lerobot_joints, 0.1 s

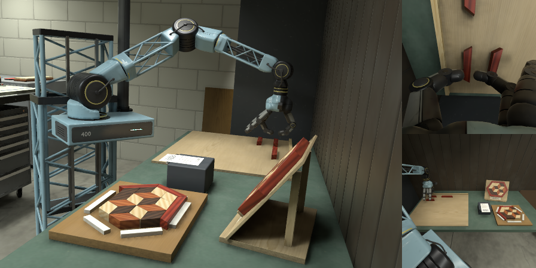R joints -92 58 -58 78 49 71 173, 444 688 56, 0 -1 -100, -79 -61 1, 18, tips 0 -22 158, 30 122 159, 0 19 160, -30 125 157. Torso joints 454. Base. Camera 1388 -508 361, -76 62 -21, 62 78 6
{"j1.pos": -92.1, "j2.pos": 57.6, "j3.pos": -57.6, "j4.pos": 78.4, "j5.pos": 48.9, "j6.pos": 70.8, "j7.pos": 172.9, "grip.pos": 12, "thumb_x.pos": 0.0, "thumb_y.pos": -22.1, "thumb_z.pos": 157.7, "index_x.pos": 30.3, "index_y.pos": 122.2, "index_z.pos": 159.3, "middle_x.pos": 0.0, "middle_y.pos": 19.3, "middle_z.pos": 160.0, "ring_x.pos": -30.3, "ring_y.pos": 124.8, "ring_z.pos": 156.7, "t1.pos": 453.8, "forward.pos": 0.0, "left.pos": 0.0, "turn_left.pos": 0.0}

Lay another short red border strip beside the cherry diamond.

{"j1.pos": -92.0, "j2.pos": 57.5, "j3.pos": -57.4, "j4.pos": 78.8, "j5.pos": 49.2, "j6.pos": 70.2, "j7.pos": 172.5, "grip.pos": 12, "thumb_x.pos": 0.0, "thumb_y.pos": -22.0, "thumb_z.pos": 157.8, "index_x.pos": 30.3, "index_y.pos": 125.3, "index_z.pos": 156.4, "middle_x.pos": 0.0, "middle_y.pos": 19.3, "middle_z.pos": 159.6, "ring_x.pos": -30.3, "ring_y.pos": 125.6, "ring_z.pos": 156.2, "t1.pos": 453.8, "forward.pos": -0.1, "left.pos": 0.2, "turn_left.pos": 0.0}
